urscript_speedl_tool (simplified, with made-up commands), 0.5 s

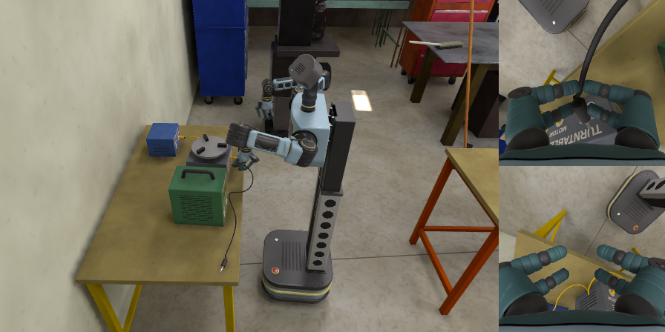R 98 1110 1831, -6 100 -3, 47 0 -88, 34, tips 19 -25 109, 19 25 110, -19 25 109, -19 -26 110. L -21 1165 1419, -7 100 6, -70 -1 -72, 0, tips 19 7 108, 19 -9 107, -19 -17 109, -19 14 108. Base. Camera 1268, 0 63 78, 100 -1 0

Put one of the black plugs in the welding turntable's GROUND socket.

right: speedl(in_tool([0.000, 0.000, 0.000, 0.00, 0.00, 0.00]), a=5)
right: rq_move(178)
right: set_thumb([0.000, 0.000, 0.000])
right: set_index([0.000, 0.000, 0.000])
right: set_middle([0.000, 0.000, 0.000])
right: set_ring([0.000, 0.000, 0.000])
left: speedl(in_tool([-0.033, -0.035, 0.105, -0.05, 0.01, -0.49]), a=5)
left: rq_move(255)
left: set_thumb([0.000, 0.000, 0.000])
left: set_index([0.000, 0.000, 0.000])
left: set_middle([0.000, 0.000, 0.000])
left: set_ring([0.000, 0.000, 0.000])
set_base([0.000, 0.000, 0.000])
